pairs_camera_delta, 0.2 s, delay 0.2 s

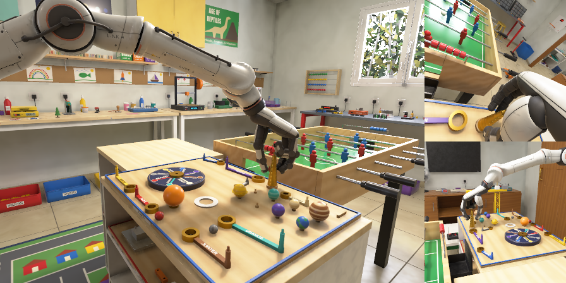R 192 78 806, -2 98 21, 98 -3 21, 32, tips 21 40 177, 33 93 178, 9 93 178, -14 57 94, -30 55 85. Base. Camera 1101, 2 -98 -21

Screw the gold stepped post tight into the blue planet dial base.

position x=+0 y=+1 z=+2 rotation rx=+0.0 ry=+0.0 rz=+0.0 grip=+1 thumb thumb_x=+0 thumb_y=+0 thumb_z=+0 index index_x=+0 index_y=+0 index_z=+0 middle middle_x=+0 middle_y=+0 middle_z=+0 ring ring_x=+0 ring_y=+0 ring_z=+0 little little_x=+0 little_y=+0 little_z=+0 | base forward=+0 left=+0 turn_left=+0.0
